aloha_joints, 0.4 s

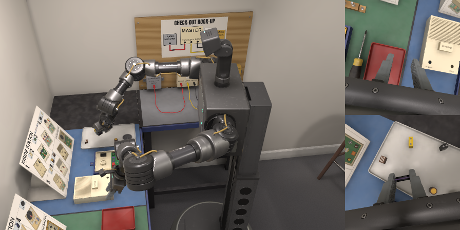R joints 92 4 -123 70 -72 -17 22, 665 -191 95, 38 -36 -85, -69 -72 0, 27. L joints 103 39 -119 120 -64 -29 -6, 546 284 155, 47 6 -88, 13 -99 0, 36. Torso joints 829. Base. Camera 276 1252 1382, -1 -78 -63, -100 1 0
[1.796, 0.683, -2.084, 2.087, -1.113, -0.512, -0.103, 0.33, 1.612, 0.073, -2.138, 1.216, -1.251, -0.288, 0.388, 0.24, 0.829, 0.000, 0.000, 0.000]

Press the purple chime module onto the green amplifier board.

[1.794, 0.684, -2.084, 2.087, -1.111, -0.514, -0.104, 0.33, 1.642, 0.090, -2.131, 1.465, -1.174, -0.401, 0.286, 0.00, 0.829, 0.000, 0.000, 0.000]
